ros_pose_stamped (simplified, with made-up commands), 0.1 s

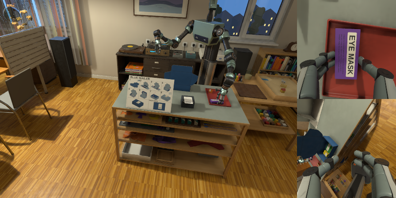R 602 -197 1096, 17 49 -85, 0 -87 -50, 38, tips 0 -28 145, 12 27 146, -12 27 147. L 415 650 824, 14 -10 -98, -56 -83 0, 52, tips 0 35 145, 12 -34 146, -12 -34 146. Base. Camera 1778 1536 1754, -44 -72 -54, -86 50 3
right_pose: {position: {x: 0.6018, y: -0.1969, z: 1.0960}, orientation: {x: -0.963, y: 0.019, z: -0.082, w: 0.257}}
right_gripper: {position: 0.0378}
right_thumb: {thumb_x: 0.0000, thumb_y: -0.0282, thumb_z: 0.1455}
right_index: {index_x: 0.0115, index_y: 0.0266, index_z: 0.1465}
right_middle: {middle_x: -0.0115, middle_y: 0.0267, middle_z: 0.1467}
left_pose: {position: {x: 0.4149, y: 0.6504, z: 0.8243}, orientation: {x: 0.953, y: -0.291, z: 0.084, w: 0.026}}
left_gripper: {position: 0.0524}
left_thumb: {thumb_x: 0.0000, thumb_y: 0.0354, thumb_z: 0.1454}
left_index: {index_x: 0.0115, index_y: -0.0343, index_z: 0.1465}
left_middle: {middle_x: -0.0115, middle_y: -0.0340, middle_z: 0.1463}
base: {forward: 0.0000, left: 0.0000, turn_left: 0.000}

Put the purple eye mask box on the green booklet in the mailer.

right_pose: {position: {x: 0.6018, y: -0.1971, z: 1.0960}, orientation: {x: -0.963, y: 0.019, z: -0.082, w: 0.258}}
right_gripper: {position: 0.0376}
right_thumb: {thumb_x: 0.0000, thumb_y: -0.0283, thumb_z: 0.1454}
right_index: {index_x: 0.0115, index_y: 0.0259, index_z: 0.1463}
right_middle: {middle_x: -0.0115, middle_y: 0.0269, middle_z: 0.1467}
left_pose: {position: {x: 0.4150, y: 0.6504, z: 0.8244}, orientation: {x: 0.953, y: -0.291, z: 0.084, w: 0.026}}
left_gripper: {position: 0.0352}
left_thumb: {thumb_x: 0.0000, thumb_y: 0.0253, thumb_z: 0.1436}
left_index: {index_x: 0.0115, index_y: -0.0266, index_z: 0.1451}
left_middle: {middle_x: -0.0115, middle_y: -0.0263, middle_z: 0.1449}
base: {forward: 0.0001, left: -0.0002, turn_left: 0.000}
